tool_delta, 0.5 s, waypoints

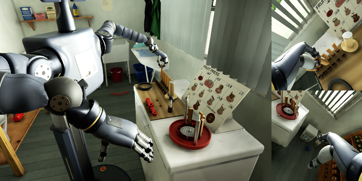R -45 341 301, 0 100 0, 99 0 16, 96, tips 15 -12 123, 21 106 124, 4 106 125, -13 107 122, -28 104 102. L 190 452 1273, 0 100 0, -100 0 4, 5, tips 15 -37 124, 23 -57 126, 6 -57 125, -10 -41 57, -21 -40 52. Base. Camera 667, -2 46 89, 100 5 0

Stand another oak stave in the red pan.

R500501500 L562478406500501543495t501485494i499508497m500506497r500498498l500499498 B500500500
